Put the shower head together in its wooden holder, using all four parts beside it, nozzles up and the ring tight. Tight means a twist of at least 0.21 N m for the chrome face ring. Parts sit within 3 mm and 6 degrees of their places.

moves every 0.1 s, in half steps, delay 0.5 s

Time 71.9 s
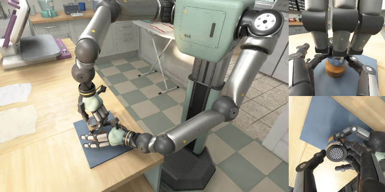C536 R449631382500600500588500452053t500464645i523526646m500534646r477525647e462536451 L451643382409512541541500591043t500531645i523423645m500470646r477421644e582612384

R503498503500608500500e505504494
R501498503500608500500e505502494
R501498503500610500500t500511498i500494499m500494499r500494499e506506492
R504498502499608502500t500501500i500499500m500499500r500499500
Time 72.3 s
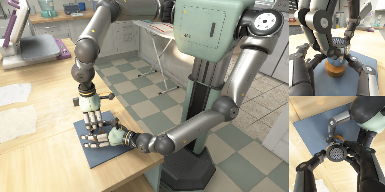C536 R449631382500600500524500403053t500464645i523526646m500534646r477525647e462536451 L451643382409512541541500591043t500531645i523423645m500470646r477421644e582612384

R504498502499586502500t500499500i500501500m500501500r500501500
R503498503500544500500
Rt500499500i500501500m500501500r500501500
Ri500501500m500501500r500501500
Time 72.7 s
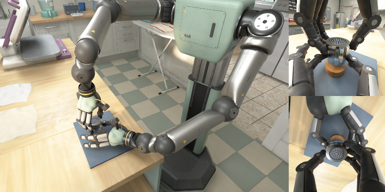C536 R448631382500600500445500417053t500464645i523526646m500534646r477525647e463536451 L451643382409512541541500591043t500531645i523423645m500470646r477421644e582612384

Rt500496500i500505500m500505500r500504500
Rt500492500i500513499m500508500r500512499
Rt500494500i500515499m500506500r500515499
R504498502500486500500t500497500i500509500m500503500r500510500
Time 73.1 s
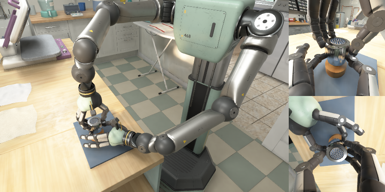C536 R448631382500600500411500454057t500462645i523528647m500536646r477527647e462539452 L451643382409512541541500591043t500531645i523423645m500470646r477421644e582612384

R502498501500446500500t500501500i500503500m500499500e509486491
R502498501500408500500
R504496502500394500500
R503498503500392500500m500499500
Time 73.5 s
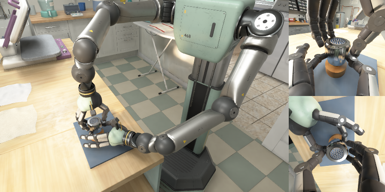C536 R448631382500600500411500454067t500457645i523536646m500541647r477534647e462539452 L451643382409512540541500591043t500531645i523423645m500470646r477421644e582612384

R501498503501392498500e513476491
R501498503501390498500
R504498502500390500500e507492494
R504498502498394499500
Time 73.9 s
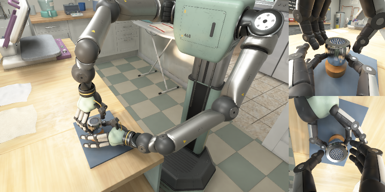C536 R449631382500600500443500418068t500456645i523542646m500542646r477542647e463536451 L451643382409512540541500591043t500531645i523423645m500470646r477421644e582612384

R501498503501392498500e504502495
R501498503500392500500e506504492
R503500503500394500500e502508495
R503498503500392500500e502508495
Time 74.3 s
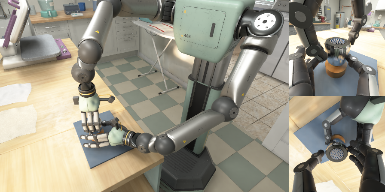C536 R449630382500600500523500403067t500457645i523542646m500542647r477542647e464530450 L451643382409512540541500591043t500531645i523423645m500470646r477421644e582612384

R503498503500390500500e502510495
R503498503500390500500e502510495
R501498503501394498500
R502498501501394498500e506504492
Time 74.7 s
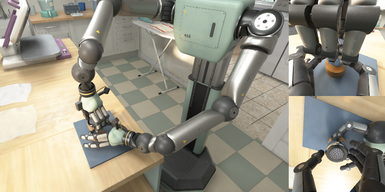C536 R449631382500600500587500450067t500457645i523542646m500541647r477542647e465530450 L451643382409512540541500591043t500531645i523423645m500470646r477421644e582612384

R504498502500392500500e502510495
R503498503500392500500e502510495
R501498503500392500500
R501498503500392500500e505502494
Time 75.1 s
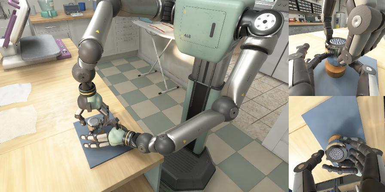C536 R449631382500600500595500530067t500457645i523542646m500541647r477542647e464530451 L451643382409512540541500591043t500531645i523423645m500470646r477421644e582612384

R502498501500392500500e502510495
R501498503501392498500e502510496
R501498503501392498500
R504498502498392499500t500502500i500497500m500498500r500498500e505500494
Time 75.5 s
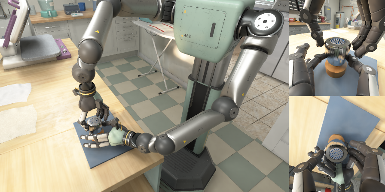C536 R449631382500600500543500590067t500457645i523542646m500541647r477542647e464530450 L451643382409512540541500591043t500531645i523423645m500470646r477421644e582612384

R504496502498392499500t500505500i500495500m500495500r500495500e502506495
R501498503500392500500i500495500m500495500e505502494
R501498503500390500500t500505500i500495500m500495500r500495500
R502498501500400500500t500505500i500495500m500495500r500495500
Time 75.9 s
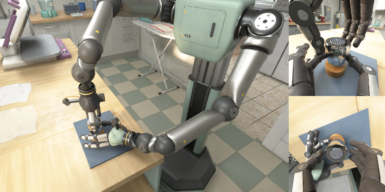C536 R448631382500600501463500593067t500457645i523542646m500541647r477542647e464530450 L451643382409512540541500591043t500531645i523423645m500470646r477421644e582612384

R502498501500426500500t500505500i500495500m500495500r500495500
R503498503500456500500t500500499i500495500m500499500r500495500
R503498503500480500500t500499500i500495500m500501500r500495500
R501498503500494500500i500495500r500494500
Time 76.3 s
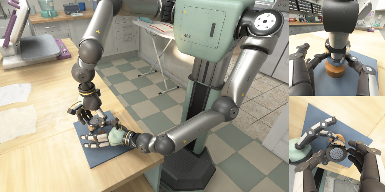C536 R448631382500600500406500535059t500460645i523537646m500537647r477538647e465529450 L451643382409512540541500591043t500531645i523423645m500470646r477421644e582612384

Ri500495500r500494500
Ri500495500r500494500
R504498502500506500500i500495500r500494500
R503498503500520500500t500502500i500499500m500499500r500499500
